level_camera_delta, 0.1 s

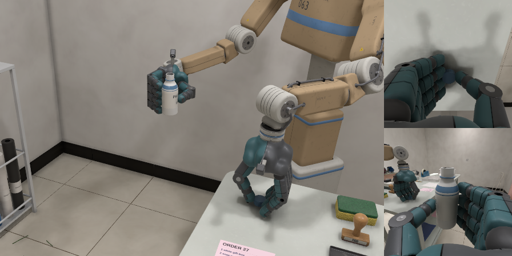R -47 479 1164, -1 0 -100, -100 1 1, 42, tips 0 -38 180, 43 30 183, 14 30 183, -14 30 183, -43 30 183. L 216 612 834, 0 100 0, -94 0 35, 20, tips 0 29 180, 43 -17 184, 14 -17 184, -14 -17 184, -43 -17 184. Camera 638, 2 45 89, 100 -5 0

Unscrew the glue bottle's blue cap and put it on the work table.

R500500500500500500485t500524493i500487496m500488496r500488497l500488497 L500501500500500500485t500491497i500505499m500505498r500505498l500505498
